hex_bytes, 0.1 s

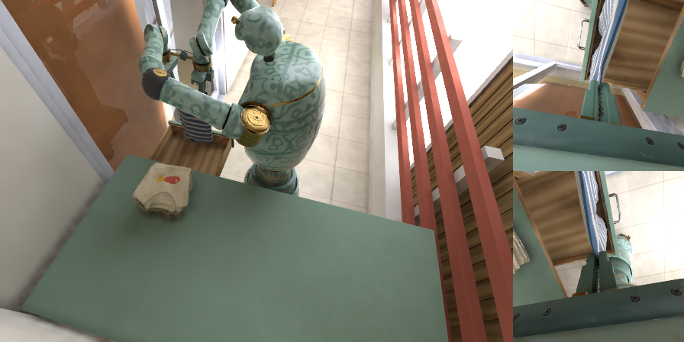R -190 758 933, -10 99 3, 26 0 97, 5. L -319 759 971, 10 99 -2, -27 1 -96, 4. Base. Camera 1811, 4 82 57, 100 -5 0

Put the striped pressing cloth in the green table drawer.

7F37FB86F7FC80C7EEFFF7F5806878800800800FFF800800800
